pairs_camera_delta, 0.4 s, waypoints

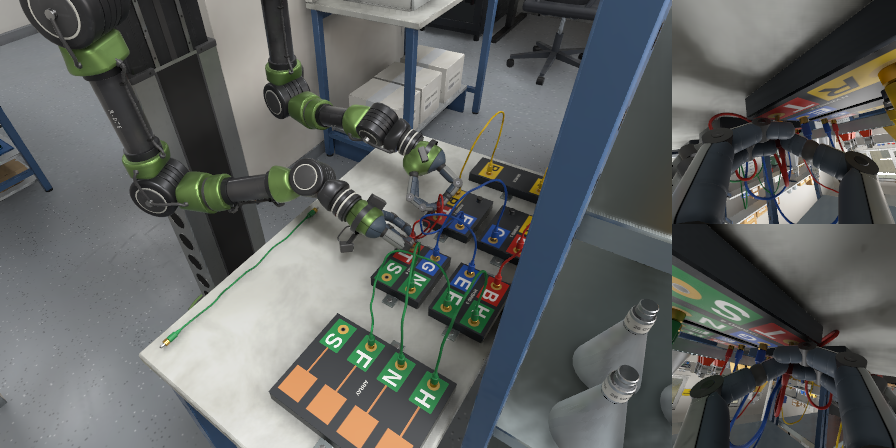R 153 37 889, 83 42 37, -17 -44 88, 0, tips 0 -5 127, 12 -1 127, -12 13 131. L 220 -30 949, 28 95 -18, 94 -30 -14, 0, tips 0 5 128, 12 1 127, -12 -13 131. Base. Camera 689, -7 -73 -69

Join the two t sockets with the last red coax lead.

R: position x=-1 y=+9 z=+8 rotation rx=-0.2 ry=-6.6 rz=+7.0 thumb thumb_x=+0 thumb_y=+13 thumb_z=-8 index index_x=+0 index_y=-10 index_z=-7 middle middle_x=+0 middle_y=-23 middle_z=-19 | L: position x=+1 y=+9 z=+8 rotation rx=+4.2 ry=-0.8 rz=+0.4 thumb thumb_x=+0 thumb_y=-14 thumb_z=-8 index index_x=+0 index_y=+8 index_z=-7 middle middle_x=+0 middle_y=+23 middle_z=-20 | base forward=-1 left=-1 turn_left=+0.0
